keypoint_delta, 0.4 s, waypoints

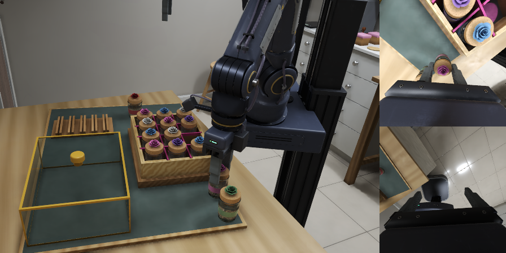R -68 261 1328, 0 100 0, 6 0 100, 110. L 99 451 613, 0 100 0, 51 1 86, 44. Base. Camera 1384, 3 48 87, 100 -7 0

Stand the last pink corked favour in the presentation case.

R501500500499499501499500501 L492427521494500492505500508 B500500500
